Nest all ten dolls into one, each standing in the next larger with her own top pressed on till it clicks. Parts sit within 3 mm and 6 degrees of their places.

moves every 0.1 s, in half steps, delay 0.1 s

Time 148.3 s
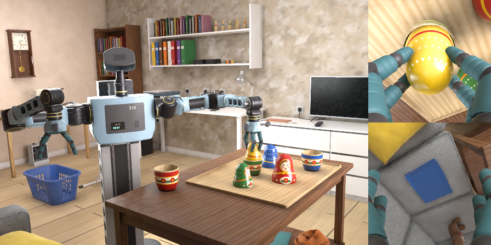C510 R370588603500600500593500537112t519434631i519566631m481566631r481434631e311560643 L580612691500600500526500404035t520525630i519474631m481473630r481527631e538558755

Lt500503500i500497500m500497500r500503500
Lt500505500i500495500m500496500r500505500
Lt499512500i500489500m500490500r500511500
Lt499513500i500489500m500489500
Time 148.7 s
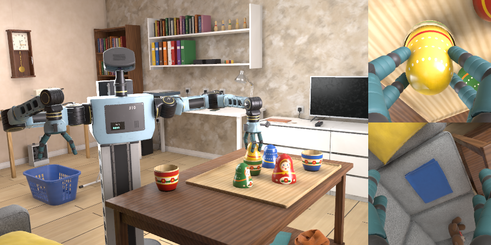C510 R370588603500600500593500537112t519434631i519566631m481566631r481434631e311560643 L579612691500600500526500404044t520529630i519470631m481468631r481531631e538558755

Lt499508500i500493500m500492500r500506500
Lt499502501m500498500
hold
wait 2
L498484500
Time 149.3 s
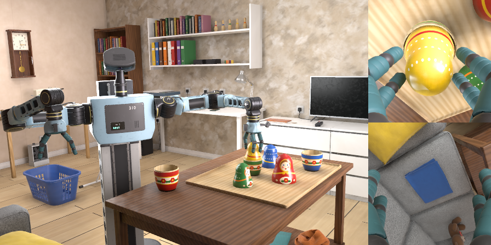C510 R370588603500600500593500537112t519434631i519566631m481566631r481434631e311560643 L580612691500600500526500404061t518538631i519461631m481461631r481538631e538558755

L496466498m500501500
L493444493500500498500
L486430483502500496500t500505500i500495500m500496500r500505500
L476426460503500492500
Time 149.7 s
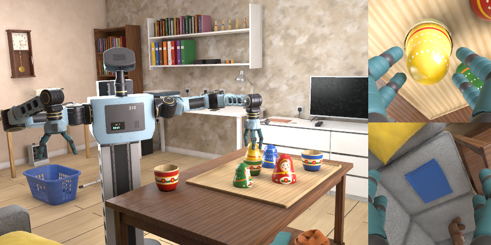C510 R370588603500600500593500537112t519434631i519566631m481566631r481434631e311560643 L579607690500600500526500404061t518538631i519461631m481461631r481538631e538558754

L465432437503500488500
L453456413504500481500
L445480395506500477500e521536415
L437506382507500475500e516538406
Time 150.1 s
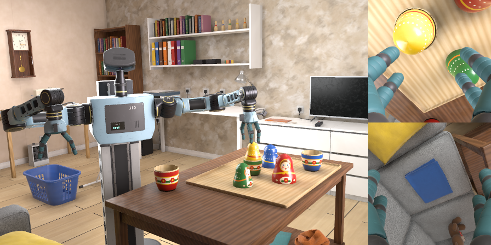C510 R370588603500600500593500537112t519434631i519566631m481566631r481434631e311560643 L574597680507600502526500403070t518543631i519457631m481458631r481543631e540561748

L435522378507500473500
L437534384505500475500
L443540395504500477500
L456544422502500482500
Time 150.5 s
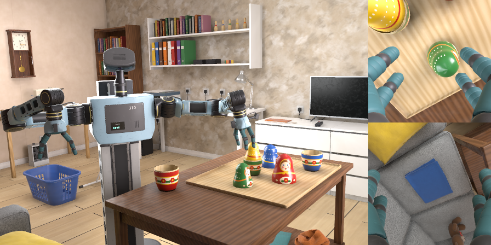C510 R370588603500600500593500537112t519434631i519566631m481566631r481434631e311560643 L565601661521598506527501404070t518543631i519457631m481457631r481543631e542567733

L468542447
L483530474501500492500
hold
hold
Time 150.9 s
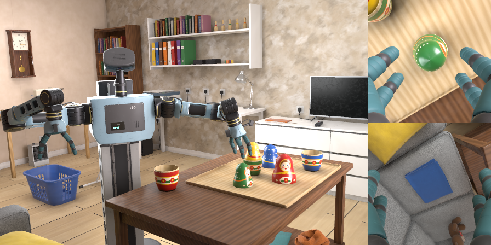C510 R370588603500600500593500537112t519434631i519566631m481566631r481434631e311560643 L560607652528596508527500404070t518543631i519457631m481457631r481543631e541571723

hold
hold
L498516502
L498534502
L498558502
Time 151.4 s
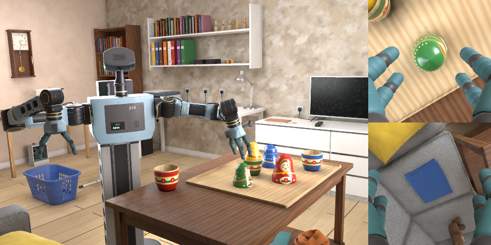C510 R370588603500600500593500537112t519434631i519566631m481566631r481434631e310560643 L560608652528596508527500404070t518543631i519457631m481457631r481543631e541572723

L500574502
L500582502
L500578502
L498564502
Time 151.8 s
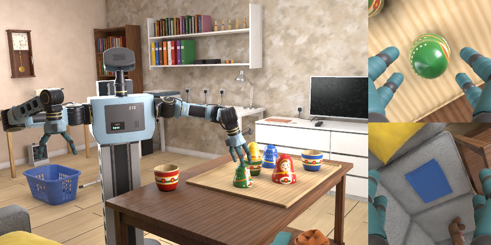C510 R370588603500600500593500537112t519434631i519566631m481566631r481434631e311560643 L560618652528596508527500404070t518543631i519457631m481457631r481543631e541574724

L498546502
L498526502
hold
hold
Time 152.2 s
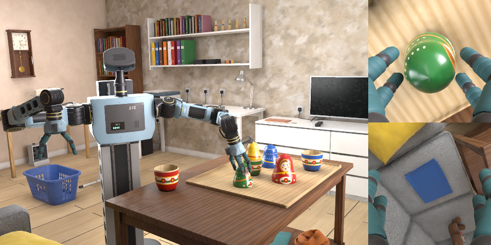C510 R370588603500600500593500537112t519434631i519566631m481566631r481434631e311560643 L560627652528596508527500404070t518543631i519457631m481457631r481543631e540577724

Lt500496500i500506500m500506500r500495500
hold
Lt500496500r500495500
Lt500495500i500505500m500505500r500495500
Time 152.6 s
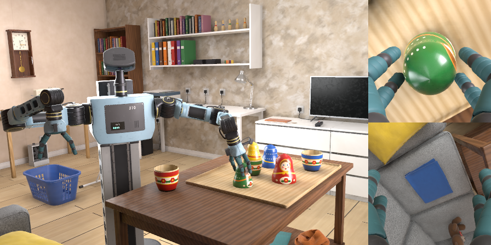C510 R370588603500600500593500537112t519434631i519566631m481566631r481434631e311560643 L560628652528596508527500404065t518541631i519460631m481461631r481540631e540577725

Lt500495500i500505500m500505500r500495500
Lt500495500i500505500m500505500r500495500
Lt500495500i500505500m500505500r500495500
Lt500495500i500501500m500505500r500499500
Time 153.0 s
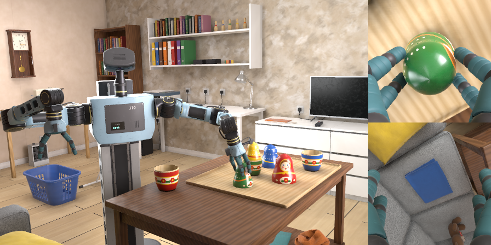C510 R370588603500600500593500537112t519434631i519566631m481566631r481434631e311560643 L560628652528596508527500404054t518535631i519465631m481466631r481536631e540577725

Lt500495500i500499500m500500501r500501500
Lt500498500i500503500m500502500r500497500
Lt500496499i500509499m500508499r500491499
Lt500493498i500515498m500515497r500486498
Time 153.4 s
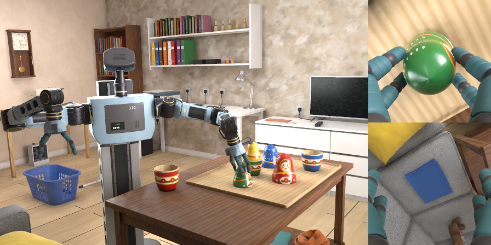C510 R370588603500600500593500537112t519434631i519566631m481566631r481434631e311560643 L560628652528596508527500404051t518532632i519465631m481466631r481535631e540577725

Lt500491498i500516497m500515497r500486497
hold
L500500500i500514498
Lr500487498
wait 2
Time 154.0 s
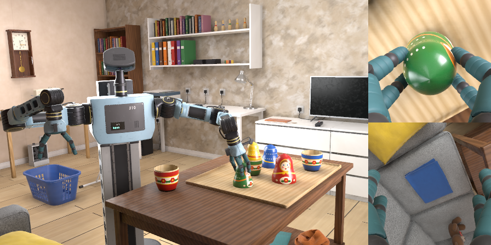C510 R370588603500600500593500537112t519434631i519566631m481566631r481434631e311560643 L560628652528596508527500404048t519531631i519468631m481468631r481533631e540577724

R500496502 L498496502
R500484502e502486498 L498486502e500486500
R500468502e502470498 L498468502e500468500
R498450502e502452498 L500450502e500452500
R498436502e504444496 L500434502e500442498
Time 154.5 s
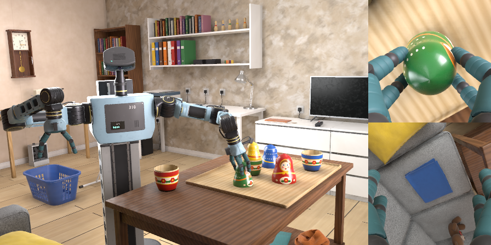C510 R370586603500600500593500537112t519434631i519566631m481566631r481434631e311559643 L560626652528596508527500404048t519531631i519468631m481468631r481533631e540575725

R498430502e504440496 L500428502e500438498
R498430502e504438496 L498428502e500438498
R498434502e502438498 L498434500e500438498
R498438502e502438498 L498438502e500440498
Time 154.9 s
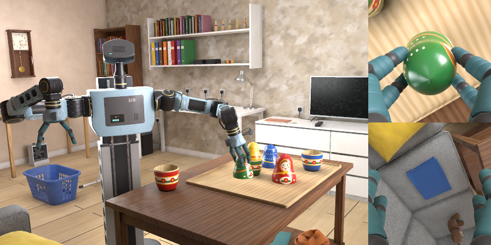C510 R370576603500600500593500537112t519434631i519566631m481566631r481434631e311550643 L560615652528596508527500404047t519531631i519468631m481469631r481533631e541566725

R500440502e502440498 L500438502e500440498
R500442502e502440498 L500440502e500442498
R500446502e502442500 L498444502e500444498
R498456502e498448502 L498456502e500450498
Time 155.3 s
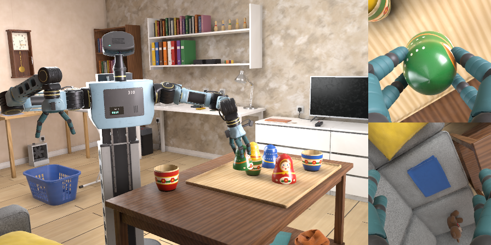C510 R370566603500600500593500537112t519434631i519566631m481566631r481434631e311540643 L560606652528596508527500404047t519531631i519468631m481469631r481533631e541556725

R498472502e498462502 L498472502e498464498
R498486502
hold
hold
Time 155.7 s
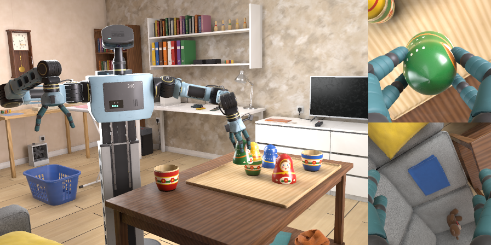C510 R370561603500600500593500537112t519434631i519566631m481566631r481434631e311533643 L560600652528596508527500404047t519531631i519468631m481469631r481533631e540549725

hold
hold
L498492516500498502500
L495484531500494502500
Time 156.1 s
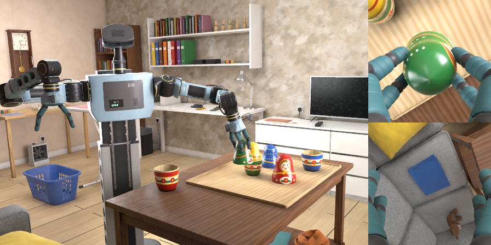C510 R370561603500600500593500537112t519434631i519566631m481566631r481434631e310533643 L560600652528596508527500404047t519531631i519468631m481469631r481533631e540549725

L494474553498488502500
L492466573498484500500
L488456596500478502500
L486448614500474502500
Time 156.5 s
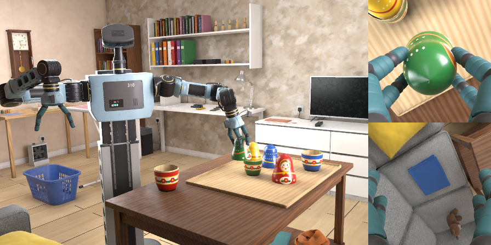C510 R370561603500600500593500537112t519434631i519566631m481566631r481434631e310533643 L559597660527596508532499405047t519531631i519468631m481469631r481533631e541546731

L483442624500470502500
L482440631500470502500
L483442628502470504500
L485446620502472504500e462434599
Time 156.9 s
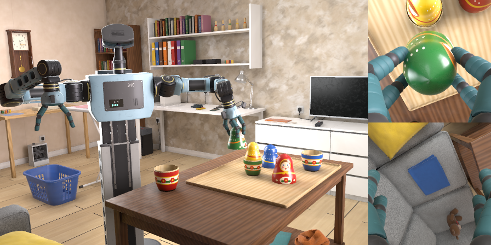C510 R370561603500600500593500537112t519434631i519566631m481566631r481434631e311533643 L557588679525596512546499411047t519531631i519468631m481469631r481533631e540536747

L486454598502476504500
L490466575500480504500
L493478547
hold
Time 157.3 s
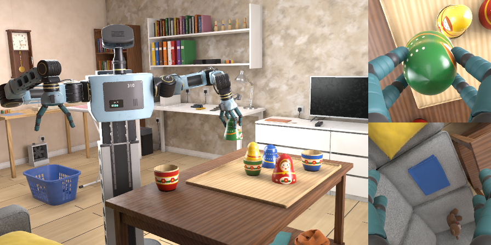C510 R370561603500600500593500537112t519434631i519566631m481566631r481434631e311533643 L555581694522596515557499418047t519531631i519468631m481469631r481533631e534526761

hold
hold
L498498502502500500500
hold
hold
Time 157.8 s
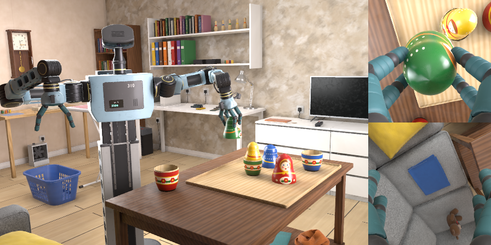C510 R370561603500600500593500537112t519434631i519566631m481566631r481434631e311533643 L554581696521596516558500419047t519531631i519468631m481469631r481533631e533525763

hold
B498502498
B493506491
B486514482
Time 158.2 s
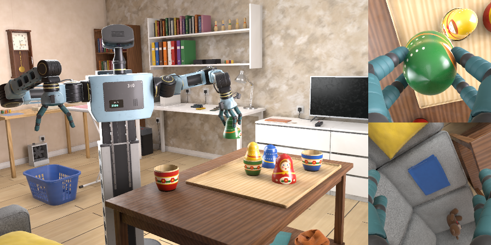C510 R370561603500600500593500537112t519434631i519566631m481566631r481434631e311533643 L554580696521596516558501419047t519531631i519468631m481469631r481533631e533525763

Li501513497m501513497r501488498 B479522472
L503500510 B472529463
B466535454
B461541447
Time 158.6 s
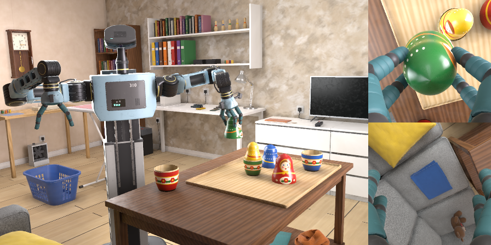C510 R365561617500600500595500530112t519434631i519566631m481566631r481434631e309533662 L556580696523596515552501415047t519531631i519468631m481469631r481533631e540525765

B458546442
B455549438
B453551435
B452552434
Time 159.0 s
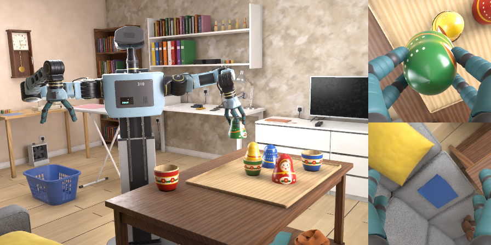C510 R359561648500600500599500514112t519434631i519566631m481566631r481434631e312533701 L561580695525596511537501407047t519531631i519468631m481469631r481533631e556525766

Li501513497m501513497r501487498 B452552434
Li501513497m501513497r501487498 B454550436
Li501513497m501513497r501487498 B456547440
Lt499492499i501513498m501513498r501488499 B460543445
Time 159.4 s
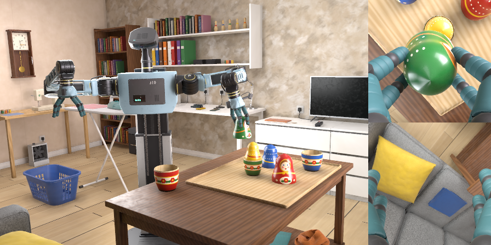C510 R360561686500600500600500495112t519434631i519566631m481566631r481434631e323533747 L567580694526596506519501402047t519531631i519468631m481469631r481533631e575525763

Li501513498m501513498r501488499 B464538451
Li501513498m501513498r501487499 B470532459
Li501513498m501513498r501487498 B476525468
Li501513498m501513498r501487498 B483518477
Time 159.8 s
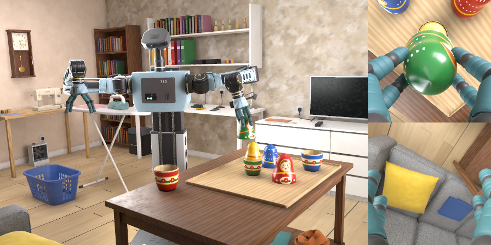C510 R365560714500600500598500480112t519434631i519566631m481566631r481434631e337533779 L571581692526596502505501400047t519532631i519468631m481469631r481533631e589525759

Li501513497m501513497r501487497 B490510487
Li501513497m501513497r501487498
Li501513497m501513497r501487498
Li501513497m501513497r501488498
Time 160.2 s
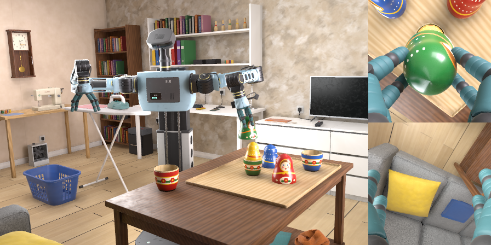C510 R368560722500600500597500476112t519434631i519566631m481566631r481434631e342533789 L572581691527596501500501400047t519532631i519468631m481469631r481533631e593525757

Li501513498m501513497r501487498
Li501513498m501513497r501487498
Li501513498m501513498r501487498
Li501513498m501513498r501487498
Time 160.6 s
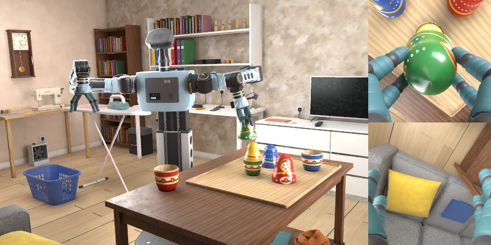C510 R367561721500600500597500476112t519434631i519566631m481566631r481434631e342533788 L572580690527596501500501400047t519532631i519468631m481469631r481533631e593525758

Li501513497m501513497r501487497
Li501513498m501513497r501487498
Li501513498m501513497r501487498
Li501513498m501513497r501488498
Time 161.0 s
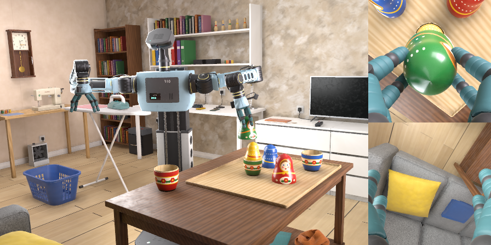C510 R367561721500600500597500476112t519434631i519566631m481566631r481434631e342533788 L572581690527596501500501400047t519532631i519468631m481469631r481533631e593525758

Li501513497m501513497r501488498
Li501513497m501513497r501487498
L502500502i501513497m501513497r501487498
L516506502498500502500i501513498m501513497r501487498
L532514503498500504500i501513498m501513497r501487498
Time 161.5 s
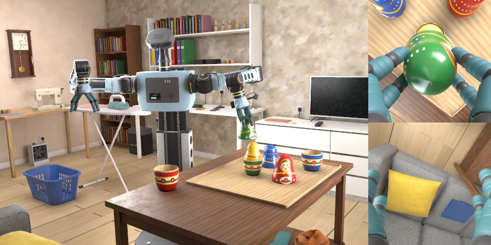C510 R367561722500600500597500476112t519434631i519566631m481566631r481434631e342533788 L572581690527596501500501400047t519532631i519468631m481469631r481533631e593525758

L541530504i501513498m501513497r501487498
L539546504498500504500i501513497m501513497r501487498
L526568503i501513497m501513497r501487498
L514582503i501513497m501513497r502487498
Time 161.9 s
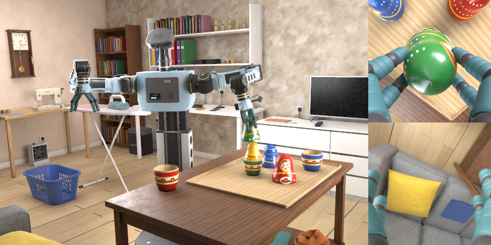C510 R367561722500600500597500476112t519434631i519566631m481566631r481434631e342533788 L577585691525597500501500400047t519532631i519468631m481469631r481533631e593523760

L504590504i501513498m501513497r502487498
L500590504i501512498m502513497r502487498
L498576504i502512498m502513497r502487498
L498560504i502513498m502513497r502487498
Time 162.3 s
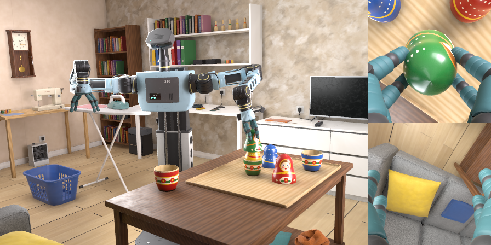C510 R367561721500600500597500476112t519434631i519566631m481566631r481434631e342533788 L579598691524597500500500400047t519532631i519468631m481469631r481533631e593524759

L500536504i502513498m502513497r502487498
L500518502i502513498m502513497r502487498
Li502513498m502513497r502487498
Li502513498m502513497r502487498
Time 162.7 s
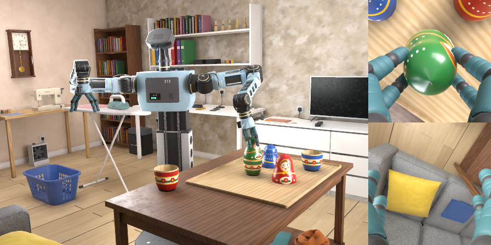C510 R367561721500600500597500476112t519434631i519566631m481566631r481434631e342533788 L579606691524597500500500400047t519532631i519468631m481469631r481533631e593525757

Li502513497m502513497r502487498
Li502513497m502513497r502487498
L498500502t500486497i502522494m502522494r502478495
L498502502t500476493i501536487m501536486r501464487
L498506502t500471490i501541482m501541481r501457482
L500508502i501541481m501541480r501458481
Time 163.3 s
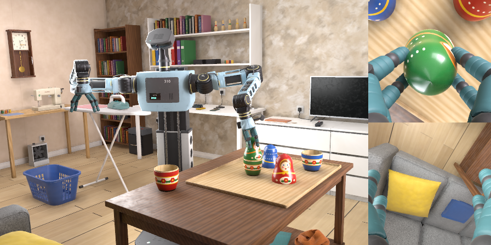C510 R367561721500600500597500476112t519434631i519566631m481566631r481434631e342533788 L579607691524597500500500400046t519531631i519469631m481470631r481532631e593525757

L500508502i501541481m501541480r501459482
L500510502i501541481m501541480r501459482
L500512502i501541481m501541481r501459483
L500514502i501541481m501541481r502459483
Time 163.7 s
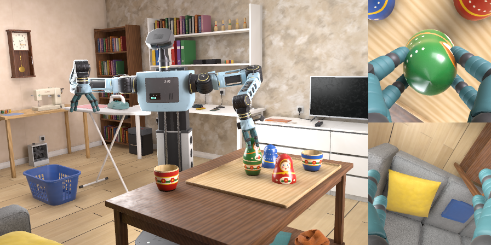C510 R367561722500600500597500476112t519434631i519566631m481566631r481434631e342533788 L578607691524597500500500400045t520530630i519469631m481470631r481531631e593525756

L502514502t498473491i502541481m502541481r502459483
Li502541481m502541481r502459483
Li502541481m502541481r502459483
Li502541481m502541481r502459483
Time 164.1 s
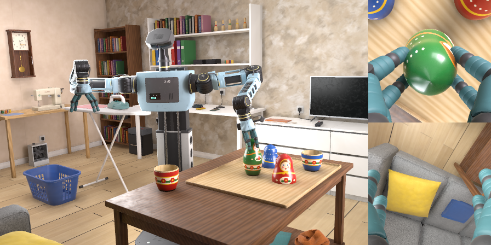C510 R367561722500600500597500476112t519434631i519566631m481566631r481434631e342533788 L578608691524597500500500400045t520530630i519470631m481471631r481531631e593526756

Li502541481m502541481r502459483
Li502541481m502541481r502459483
Lt499475492i502539483m502538483r502462485
L502500502t499478494i502535487m502534486r502466488
L502492502t499480495i502532489m502532488r502469490
L508474503t498481496i502530490m502529490r502471491
L519454504t498483496i502528491m502528490r502473492
L547434509i502527491m502527491r502474492
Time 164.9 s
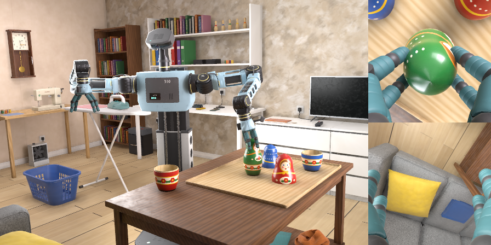C510 R367561721500600500597500476112t519434631i519566631m481566631r481434631e342533788 L579608691524597500500500400045t520531631i519469631m481470631r481532631e593526756

L576424514t499484496i502526492m502526492r503474493e499472550
L607424519i503525492m503525492r503475493e498474559
L625428521500498500500i503525492m503525492r503475493e496476555
L635438524i503525492m503524492r503476493
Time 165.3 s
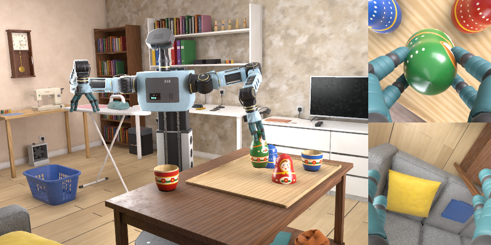C510 R367561722500600500597500476112t519434631i519566631m481566631r481434631e342533789 L589597692524597500500500400045t519531631i519469631m481470631r481532631e593521763

L639442523500498500500t499485497i503524493m503524493r503476494
L641446523i503524493m503524493r503476494
L643446523i503524493m503524493r503476494
L643448525i503524493m503524493r503476494
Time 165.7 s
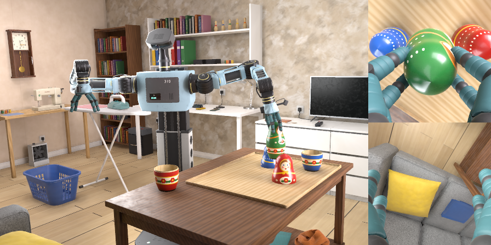C510 R367561721500600500597500476112t519434631i519566631m481566631r481434631e342533788 L610588695523597500501500400046t519531631i519469631m481470631r481532631e592518770

L643450525500498498500i503524493m503524493r503476494e503510492
L639456523i503524493m503524493r503476494
L631466522t498485497i503524493m503523493r503476494
L607484519500498498500i503524493m503523493r503476494
